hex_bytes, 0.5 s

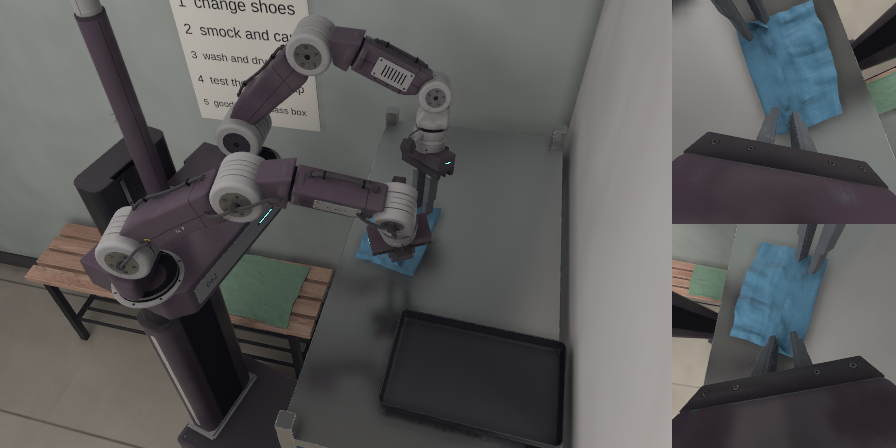R 76 909 774, 8 91 40, 98 -14 11, 22. L 133 910 910, -8 97 -22, -59 14 80, 22. Camera 946, -5 72 69, 100 6 0

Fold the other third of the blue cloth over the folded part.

8E170876F8DC751746CC08A98F774A74A8228D3CDB
